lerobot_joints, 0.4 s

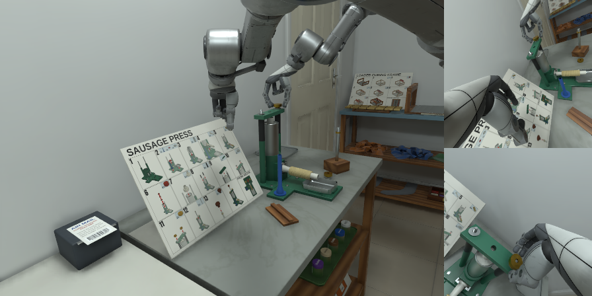R joints 115 49 -115 119 60 -53 103, 646 -55 1029, 0 -1 -100, 100 9 0, 38, tips 14 23 134, 26 77 136, 6 77 135, -11 45 67. L joints 95 89 -98 123 97 -36 6, 593 303 1023, 0 -1 -100, -71 71 0, 19, tips 16 -26 122, 17 -75 124, 7 -47 80, -11 -44 71. Torso joints 693. Base. Camera 109 899 1202, 63 -72 -30, -77 -64 -7
{"right_j1.pos": 114.7, "right_j2.pos": 48.7, "right_j3.pos": -114.9, "right_j4.pos": 119.3, "right_j5.pos": 60.2, "right_j6.pos": -53.2, "right_j7.pos": 103.0, "right_grip.pos": 36, "right_thumb_x.pos": 14.1, "right_thumb_y.pos": 23.1, "right_thumb_z.pos": 134.1, "right_index_x.pos": 25.8, "right_index_y.pos": 77.1, "right_index_z.pos": 135.5, "right_middle_x.pos": 6.3, "right_middle_y.pos": 77.1, "right_middle_z.pos": 135.2, "right_ring_x.pos": -10.6, "right_ring_y.pos": 44.8, "right_ring_z.pos": 66.5, "left_j1.pos": 94.9, "left_j2.pos": 88.9, "left_j3.pos": -98.1, "left_j4.pos": 122.7, "left_j5.pos": 96.9, "left_j6.pos": -35.9, "left_j7.pos": 6.2, "left_grip.pos": 19, "left_thumb_x.pos": 15.6, "left_thumb_y.pos": -25.6, "left_thumb_z.pos": 122.3, "left_index_x.pos": 17.2, "left_index_y.pos": -75.4, "left_index_z.pos": 124.0, "left_middle_x.pos": 7.1, "left_middle_y.pos": -46.8, "left_middle_z.pos": 80.4, "left_ring_x.pos": -10.8, "left_ring_y.pos": -43.9, "left_ring_z.pos": 71.2, "t1.pos": 692.6, "forward.pos": 0.0, "left.pos": 0.0, "turn_left.pos": 0.0}

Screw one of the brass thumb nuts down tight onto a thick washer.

{"right_j1.pos": 117.9, "right_j2.pos": 52.3, "right_j3.pos": -123.0, "right_j4.pos": 115.2, "right_j5.pos": 72.7, "right_j6.pos": -20.2, "right_j7.pos": 55.2, "right_grip.pos": 36, "right_thumb_x.pos": 14.1, "right_thumb_y.pos": 24.1, "right_thumb_z.pos": 134.1, "right_index_x.pos": 25.8, "right_index_y.pos": 76.4, "right_index_z.pos": 135.4, "right_middle_x.pos": 6.3, "right_middle_y.pos": 77.2, "right_middle_z.pos": 135.2, "right_ring_x.pos": -10.6, "right_ring_y.pos": 43.7, "right_ring_z.pos": 70.8, "left_j1.pos": 94.7, "left_j2.pos": 88.9, "left_j3.pos": -98.1, "left_j4.pos": 122.7, "left_j5.pos": 96.8, "left_j6.pos": -35.8, "left_j7.pos": 6.1, "left_grip.pos": 19, "left_thumb_x.pos": 15.7, "left_thumb_y.pos": -25.7, "left_thumb_z.pos": 122.3, "left_index_x.pos": 17.3, "left_index_y.pos": -74.8, "left_index_z.pos": 123.9, "left_middle_x.pos": 7.1, "left_middle_y.pos": -46.8, "left_middle_z.pos": 80.1, "left_ring_x.pos": -10.8, "left_ring_y.pos": -43.8, "left_ring_z.pos": 70.7, "t1.pos": 693.4, "forward.pos": -0.1, "left.pos": 0.1, "turn_left.pos": 0.0}
